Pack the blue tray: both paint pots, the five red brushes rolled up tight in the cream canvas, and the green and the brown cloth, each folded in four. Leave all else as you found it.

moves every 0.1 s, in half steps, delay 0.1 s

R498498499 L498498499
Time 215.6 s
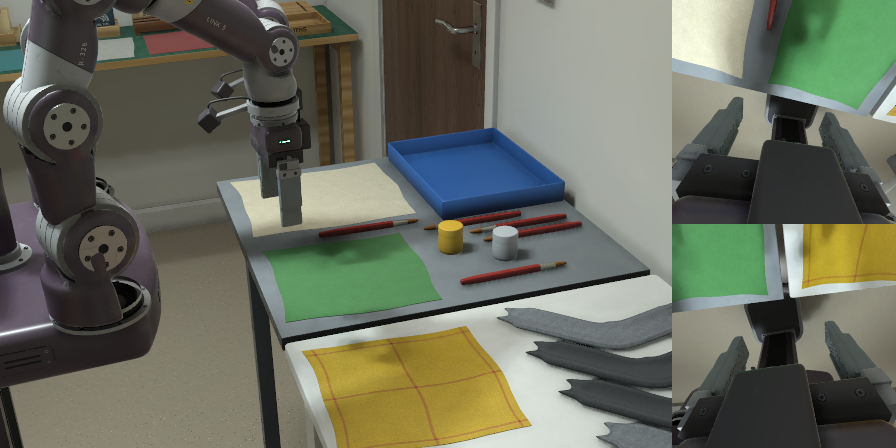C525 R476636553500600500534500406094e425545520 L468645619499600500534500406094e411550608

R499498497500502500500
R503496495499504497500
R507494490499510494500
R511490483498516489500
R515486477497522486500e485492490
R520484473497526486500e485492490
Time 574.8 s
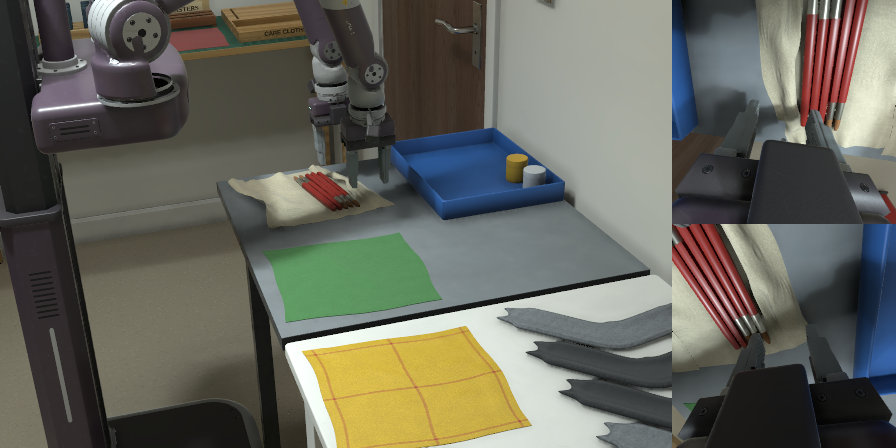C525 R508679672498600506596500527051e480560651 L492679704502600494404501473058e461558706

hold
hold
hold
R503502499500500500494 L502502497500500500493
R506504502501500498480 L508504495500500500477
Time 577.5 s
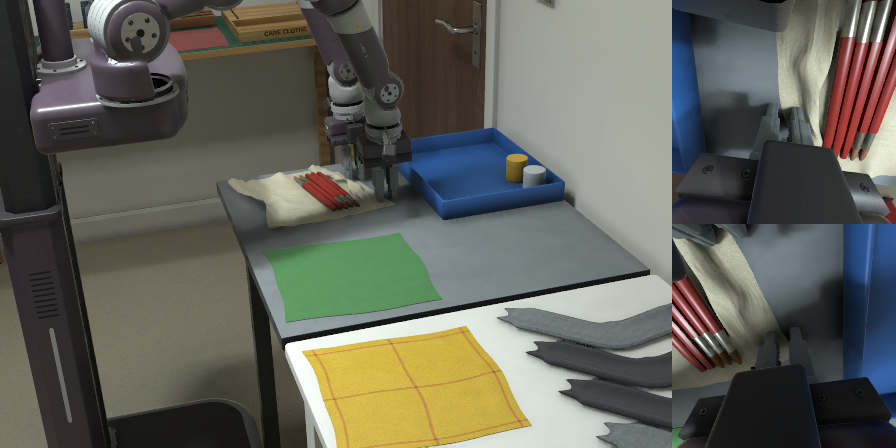C525 R516689674501600508596497526015e483572652 L500688702504600494404502473016e465569704

R504502501500500500497 L512502503
R504502501 L515502503
R506502502 L515502503
R506502502 L517502504
R506502502 L516500505
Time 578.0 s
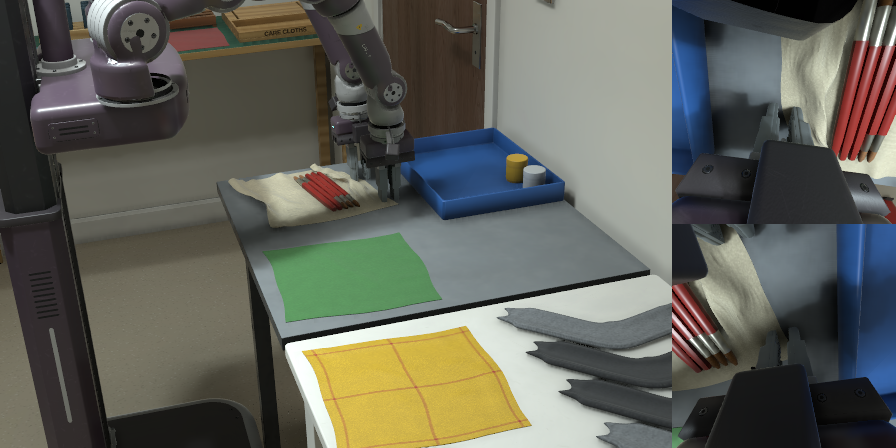C525 R517689675501600508596497527013e483573651 L503688703504600494404502472016e466571705

R506502502 L516500505
R506502502 L517502504
R506502502 L517502504
R508502503 L517500504
R508500503 L516500505
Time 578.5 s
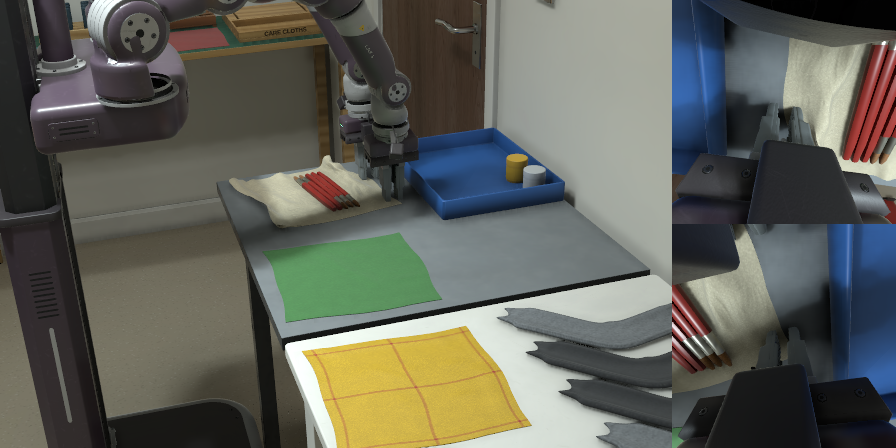C525 R519689675501600508596497526013e484574651 L507688705504600494404502472015e467573706

R506502502 L517502504
R504502501 L514502504
R504502501 L512500503
L511500502
R502502501 L508502503
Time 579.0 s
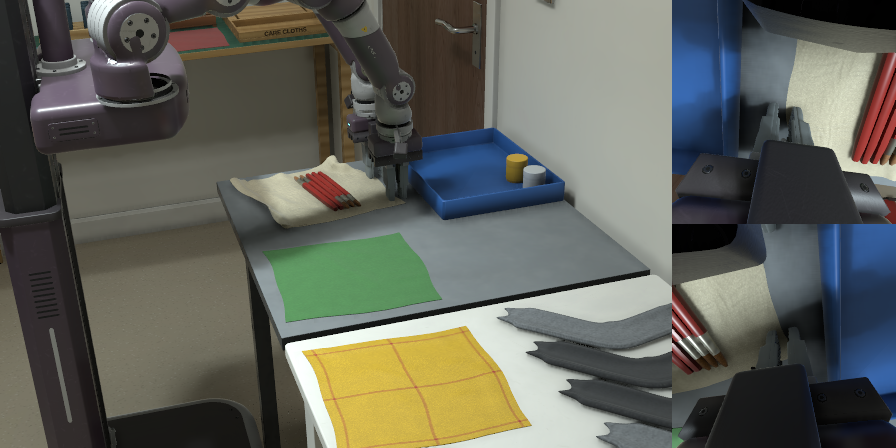C525 R521689676501600508596497526013e484575651 L511688705504600494404502473016e467575706

L503500502
hold
hold
hold
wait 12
R497494501 L497494501
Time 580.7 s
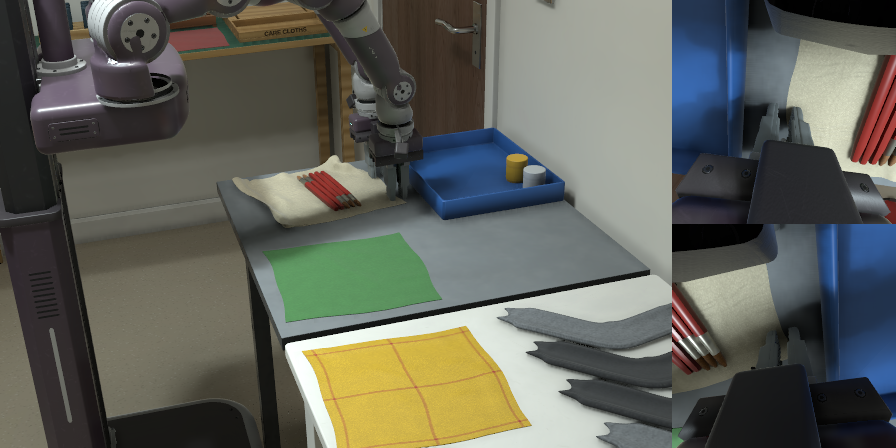C525 R521689676501600508596497526013e484575651 L512688706504600494404502473016e467575706

R494484498500498500503 L495486504
R484472499 L489472510499500497500
R472466499498496499500 L484464513499500497503
R453472503498494499500 L475470520
R437484509497494501500 L472482525498502499500
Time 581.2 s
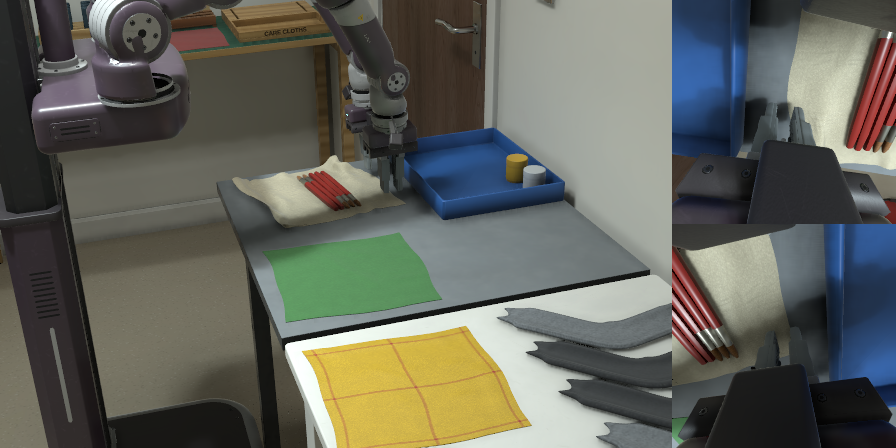C525 R516683676501600507596497529016e481567652 L509683709505600494404503472018e466568708

R427494512494492501500 L470490528
R427498512494492501504 L470494528497500501500
R427498512496492502500 L468494527
R426498511496492502500 L468492527497500501504
R427496512496492502500 L469492525498500499500
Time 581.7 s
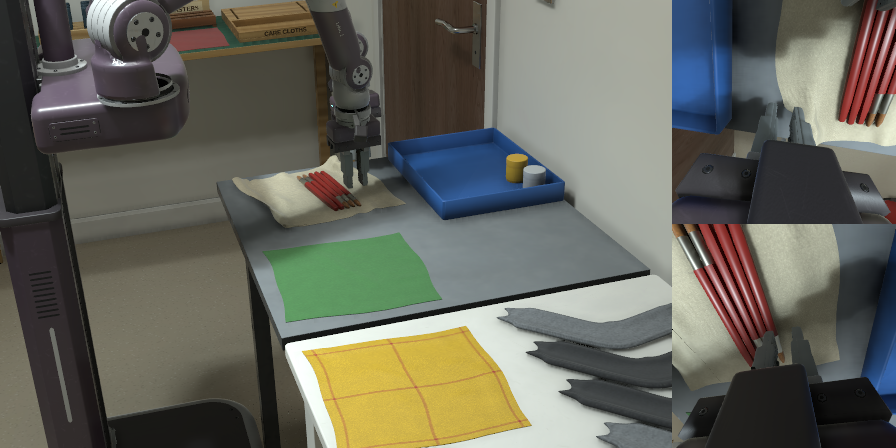C525 R497682679500600503593499536020e474561659 L501681716506599491404503473023e463563714

R429496511494492501500 L468494524498500499500
R434498510496494502500 L472492525498500499500
R441498509496494502500 L476494522
R458498506 L481496514497500501500
R473498504 L488496507
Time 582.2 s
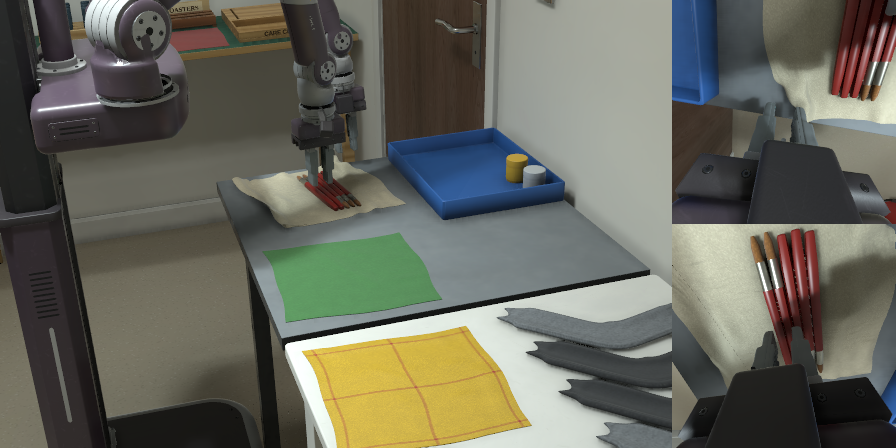C525 R482682682499600499591501541020e466558666 L494679722507599489404503473022e460560719

R486498500500498500500 L493498503
hold
L498498499
hold
R499500497
R499502497
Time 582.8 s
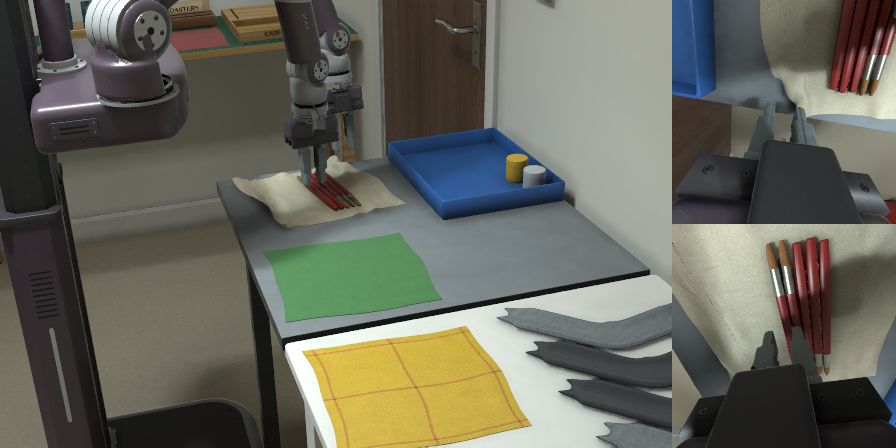C525 R480681682499600499591501542020e465558666 L494679722506599489404503473022e459560720

R501506498
R501510498500502500500
R501514498
R501512498
R500508500
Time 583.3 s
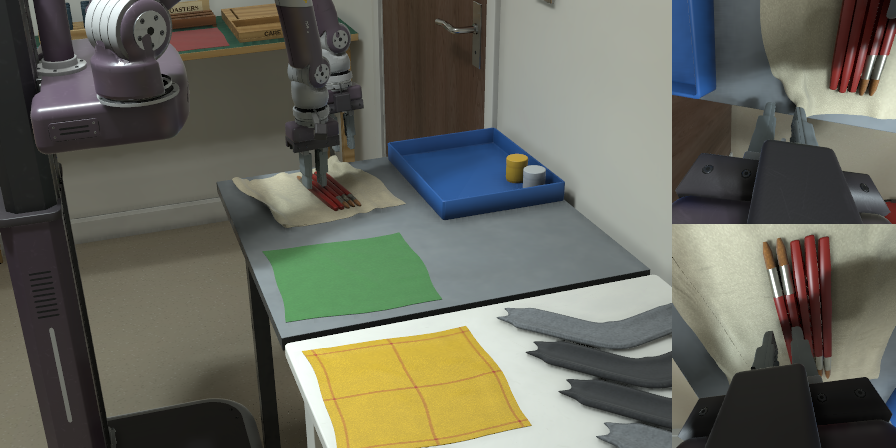C525 R481684682499600499591502541020e466561667 L494679722506599489404503473022e459560720

R498504499501500503500
R498500499
R499498497500500500500
hold
R498498499
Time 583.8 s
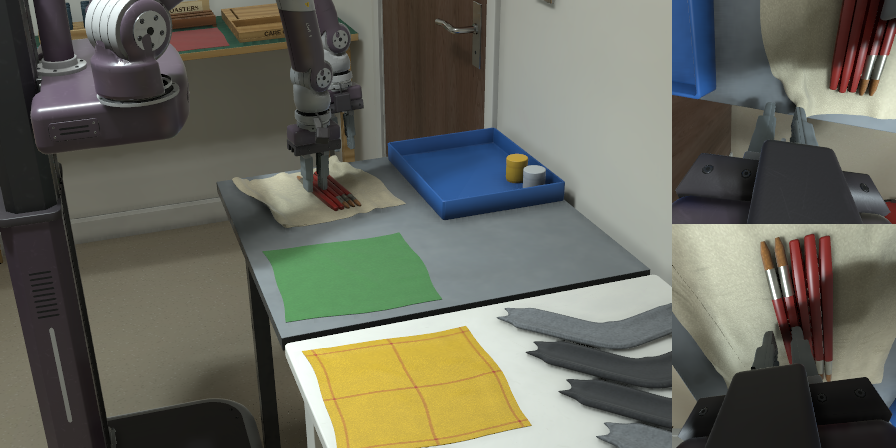C525 R481685682498600499591502541020e466561667 L494679722506599489404503473022e459560720

hold
hold
R498500499
R498502499
R498502499
R498502499
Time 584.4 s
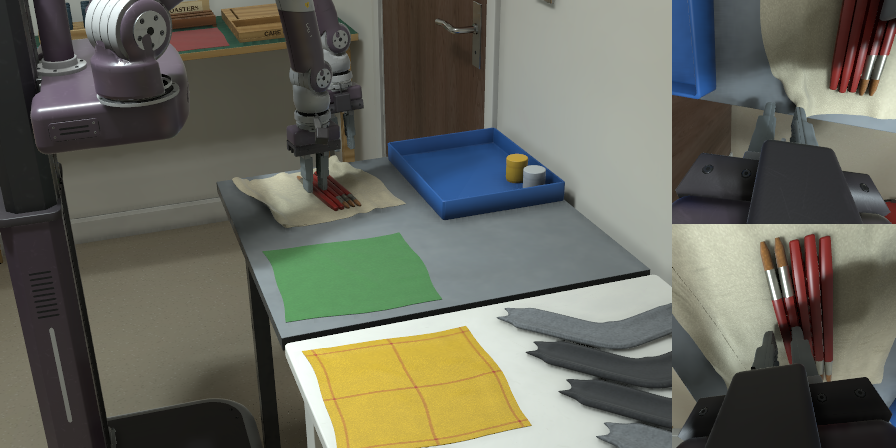C525 R481686682498600499591502541020e466562667 L494679722506599489404503473022e459560720

hold
R499502497
hold
R498498499
hold
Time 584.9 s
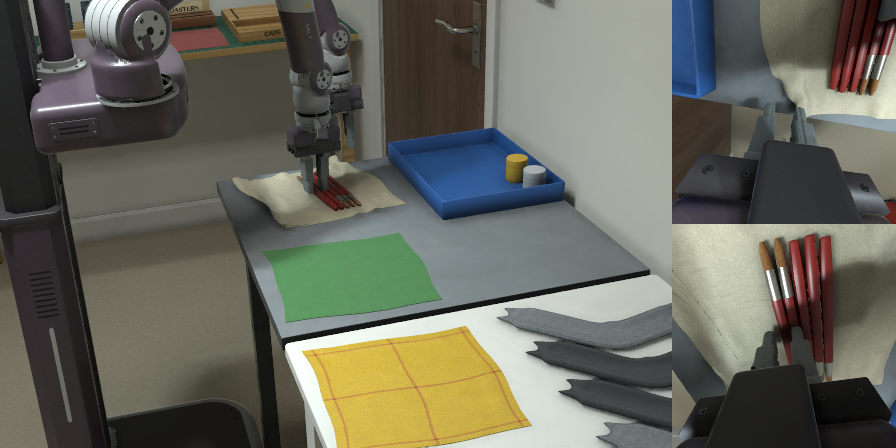C525 R481686683498600499591502541020e466562667 L494679722506599489404503473022e459560720

hold
hold
hold
hold
hold
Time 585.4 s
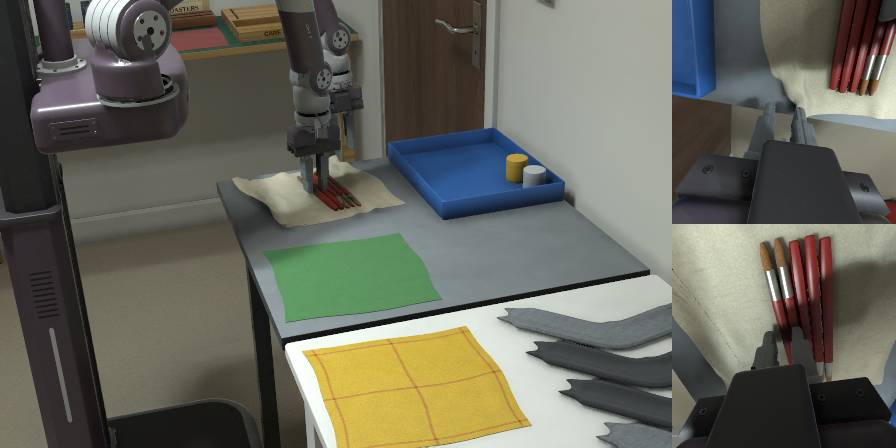C525 R481686683498600499591502541020e466562667 L494679722506599489404503473022e459560720

hold
R498500496
R496500495
R493500496
R492500495
R489500495
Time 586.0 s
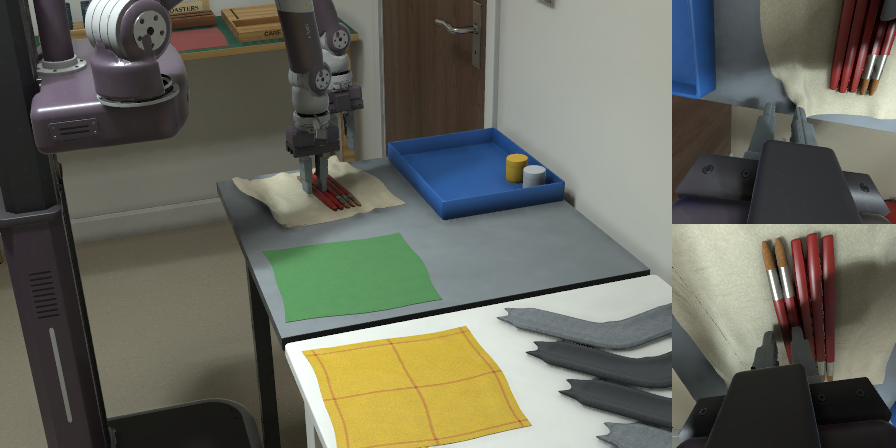C525 R480686682498600499591502541020e466562667 L494679722506599489404503473022e459560720

R489500495
R490500493
R490500493
R490500493
R489500495
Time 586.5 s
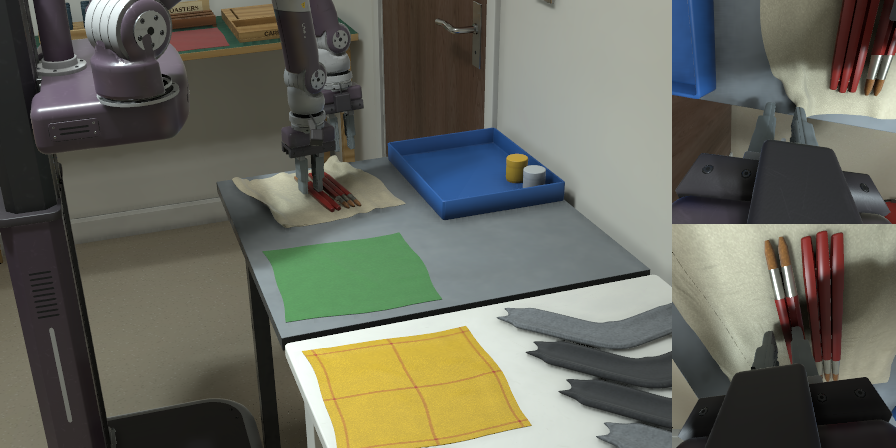C525 R478686681498600499591502541020e465561667 L494679722506599489404503473022e459560720

R490500493
R492502495
hold
R498500499
hold
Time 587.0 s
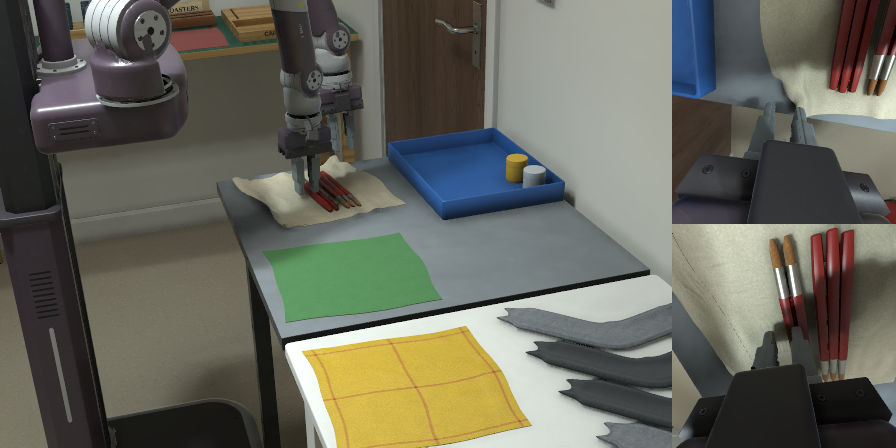C525 R477686681498600499591502541020e464561667 L494679722506599489404503473022e459560720

hold
R500496500
R501494498501500498507
R506494502
R509494504501500498511
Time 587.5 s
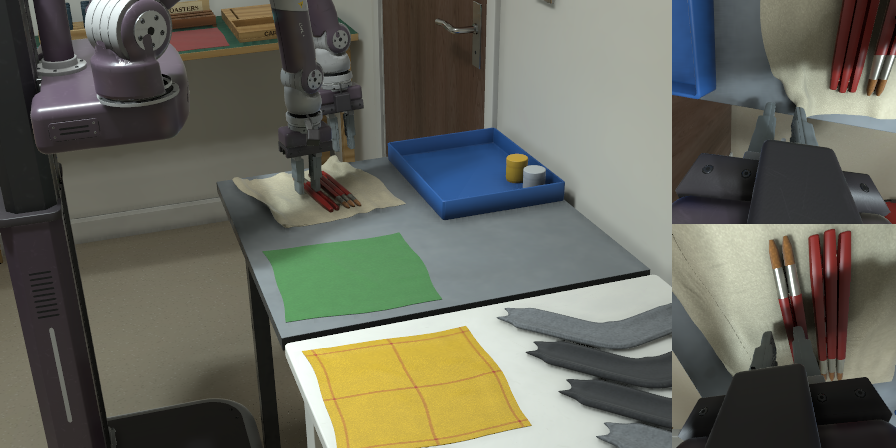C525 R477685681499600499591502541027e465560667 L494679722506599489404503473022e459560720

R511496505501500498500
R511500502502500497500
R506502502
R502504501
hold
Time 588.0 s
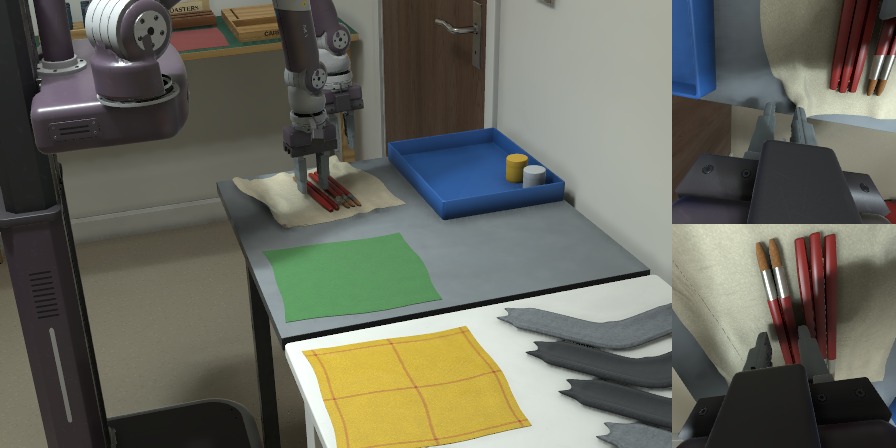C525 R480685682500600501591500541034e465561667 L494679722506599489404503473022e459560720

hold
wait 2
R498500496
R498502496
R497504498
R497504498
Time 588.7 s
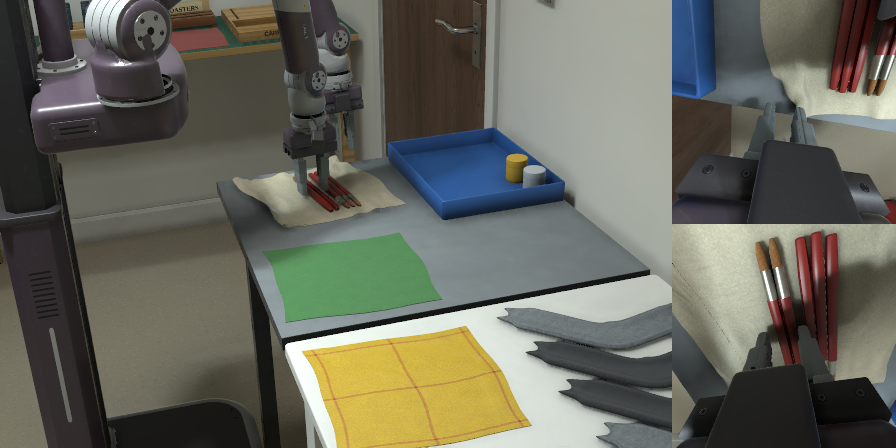C525 R480686682500600501591500541034e465562667 L494679722506599489404503473022e459560720

R497502498
R497502498
R497502498
R497502498
R498502499
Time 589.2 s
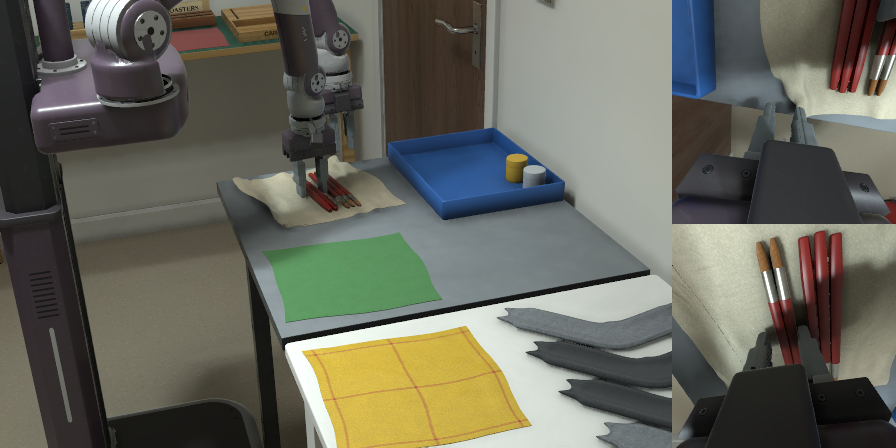C525 R479687682500600501591500541034e465562667 L494679722506599489404503473022e459560720

R498502499
hold
hold
hold
R499500497500500500495
R501500498
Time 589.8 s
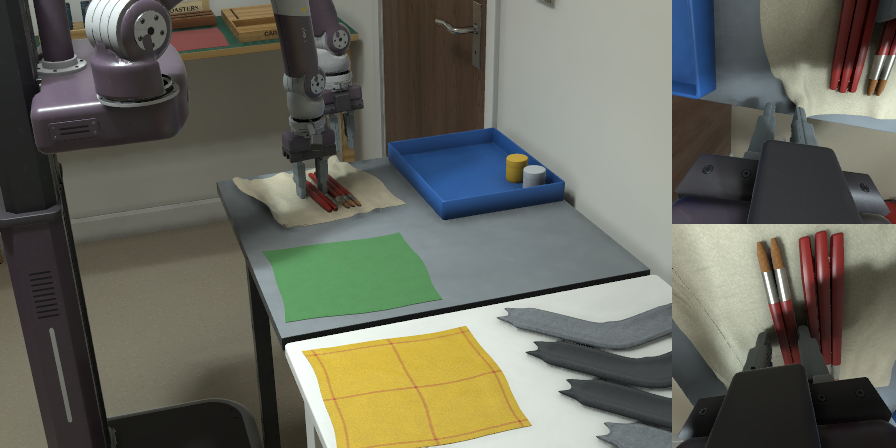C525 R479688682500600501591500541034e465563667 L494679722506599489404503473022e459560720

R503500499500500500495
R502498501500500500495
R500498500500500500495
hold
R498498499500500500495
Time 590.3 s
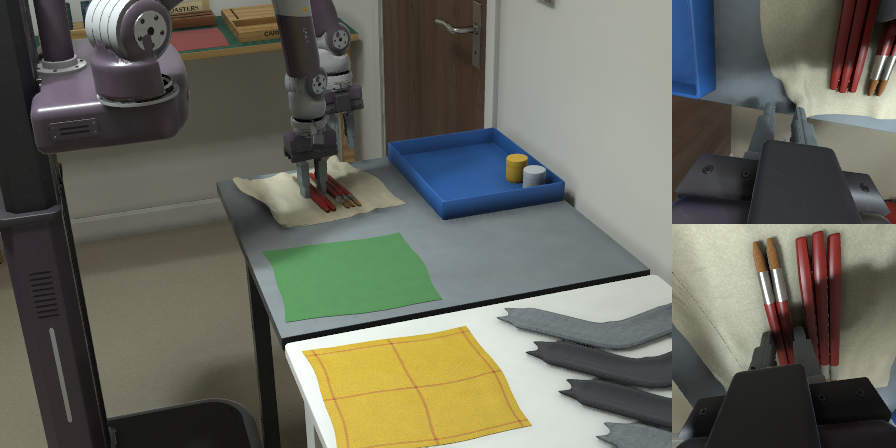C525 R480688682500600500591500541024e466563667 L494679722506599489404503473022e459560720

R498498499500500500495
hold
hold
hold
R499498497500500500504
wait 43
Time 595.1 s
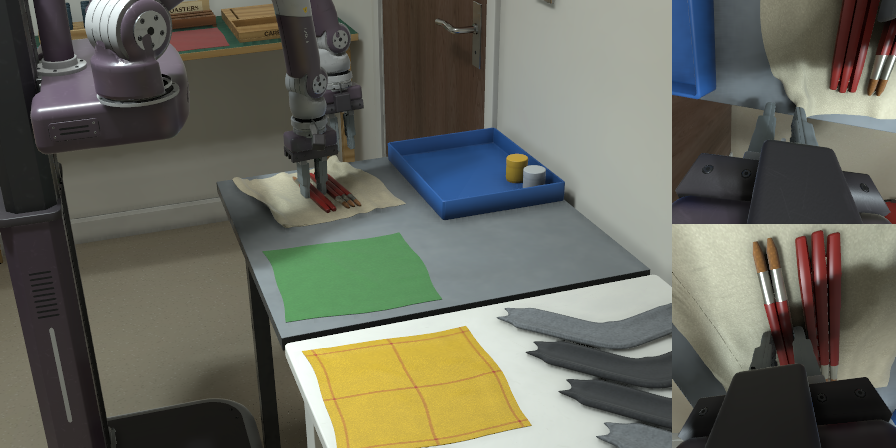C525 R480688682500600500591500541024e466563667 L494679722506599489404503473022e459560720

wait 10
R498496499
R498492499
R498484499
R500480500
R506480502
R512486503
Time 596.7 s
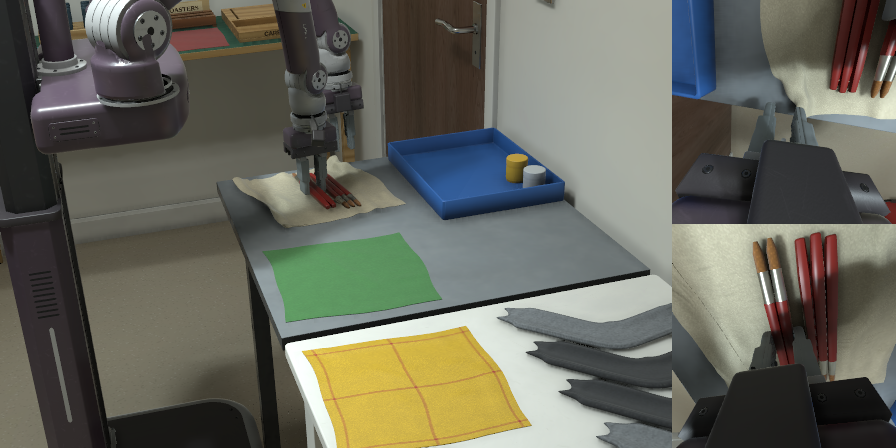C525 R480685682500600500591500541024e465560667 L494679722506599489404503473022e459560720

R519492508
R524496511
R526498512
R526498512
R522498510
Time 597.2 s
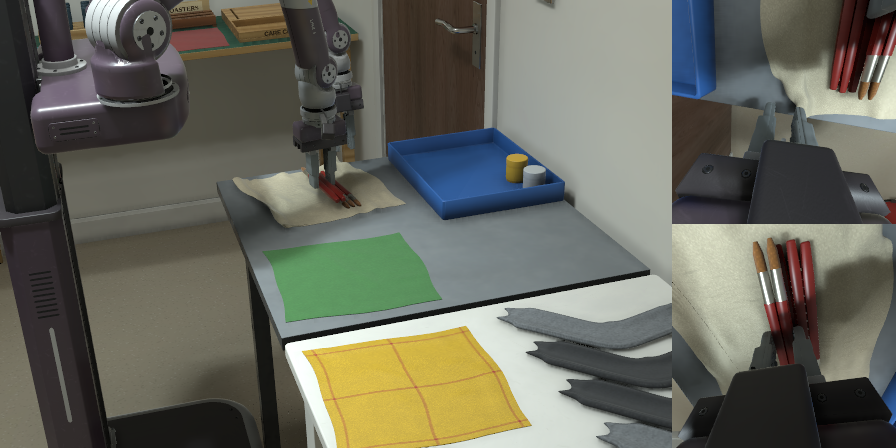C525 R486684685500600500591500541024e467561666 L494679722506599489404503473022e459560720

R519498508
R514498507
R508498503
hold
R500498500
